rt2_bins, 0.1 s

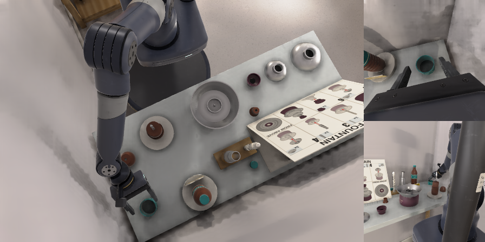R 658 -228 935, 70 16 -69, 22 -98 0, 76. Camera 567 -68 1871, -15 5 -99, 30 95 0

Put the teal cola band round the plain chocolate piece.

0 131 129 120 128 128 128 78
